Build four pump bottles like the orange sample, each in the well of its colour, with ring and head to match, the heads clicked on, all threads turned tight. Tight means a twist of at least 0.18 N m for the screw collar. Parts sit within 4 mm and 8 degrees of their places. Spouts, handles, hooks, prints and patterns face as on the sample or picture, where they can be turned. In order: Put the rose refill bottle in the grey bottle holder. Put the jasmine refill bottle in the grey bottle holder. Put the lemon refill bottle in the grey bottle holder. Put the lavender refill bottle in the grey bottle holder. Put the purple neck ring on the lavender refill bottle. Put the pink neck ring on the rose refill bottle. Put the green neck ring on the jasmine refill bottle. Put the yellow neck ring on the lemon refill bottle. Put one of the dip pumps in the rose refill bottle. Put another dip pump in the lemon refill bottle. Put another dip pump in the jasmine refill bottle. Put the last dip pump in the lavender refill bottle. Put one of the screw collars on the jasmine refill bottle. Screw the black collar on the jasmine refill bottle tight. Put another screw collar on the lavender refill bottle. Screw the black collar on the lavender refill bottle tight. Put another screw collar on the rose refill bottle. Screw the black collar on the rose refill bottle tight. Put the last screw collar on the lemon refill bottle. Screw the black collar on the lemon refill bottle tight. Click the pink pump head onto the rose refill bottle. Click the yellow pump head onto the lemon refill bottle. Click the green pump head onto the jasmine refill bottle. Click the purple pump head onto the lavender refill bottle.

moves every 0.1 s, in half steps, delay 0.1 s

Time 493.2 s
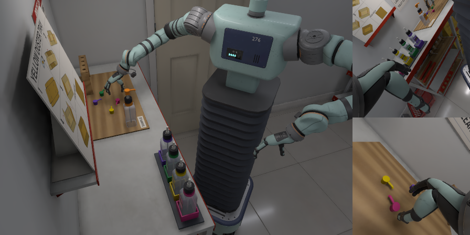C541 R424701533500600500405500470056t512506604i518574606m504574606e499638590 L587675402500600500600500504081t513510603i518411604m503410605e674597406

R502546499501496502500m500495500
R502552499500496500500t500505500i500496500m500495500
R503544500t500504500i500496500m500495500
R503530500t500504500i500496500m500495500
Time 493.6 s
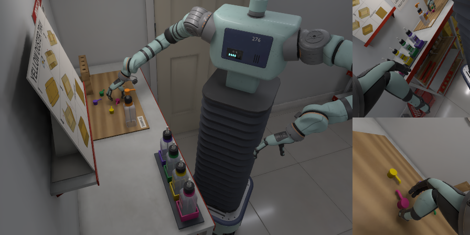C541 R424712533500600500406500467044t513512604i518569606m504568606e499643587 L587675402500600500600500504081t513510603i518411604m503410605e674597406

R502514499t500504500i500495500m500494500
R500502500t500504500i500495500m500494500
Ri500494500m500494500
Rt500504500i500494500m500494500
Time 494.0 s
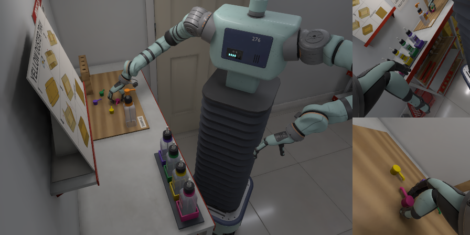C541 R424715533500600500406500467033t513516604i518563606m504561606e500646585 L587675402500600500600500504081t513510603i518411604m503410605e674597406

Ri500494500m500494500
Rt500504500i500494500m500494500
Rt500504500i500493500m500494500
Rt500504500i500494500m500494500
